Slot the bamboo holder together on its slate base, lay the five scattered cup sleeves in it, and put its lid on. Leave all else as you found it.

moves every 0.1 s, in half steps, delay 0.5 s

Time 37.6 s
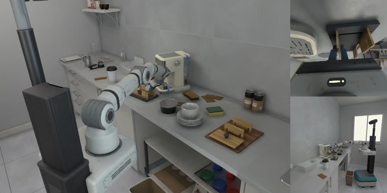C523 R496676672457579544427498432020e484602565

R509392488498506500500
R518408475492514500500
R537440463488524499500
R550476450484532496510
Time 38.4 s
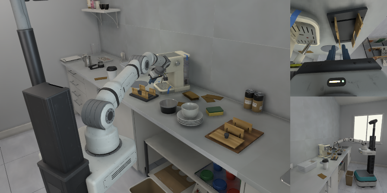C523 R502655666462581544419495441020e484582561

R558502442490540498500
R558502442491540496500
R560502442493540496500
R560502442495540497500
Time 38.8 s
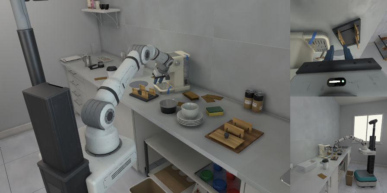C523 R512656656475586544408492462030e485568554

R561502440495540497500
R558502442497540497500
R558500442499540496500
R558500442501542496500
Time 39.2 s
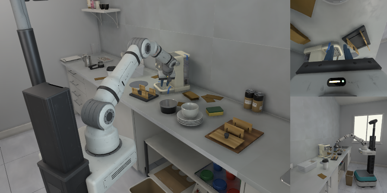C523 R526656643491589544400493494030e487559548

R558500442501542496500
R561500440500540498500
R561502440502540498500
R561502438502542500500
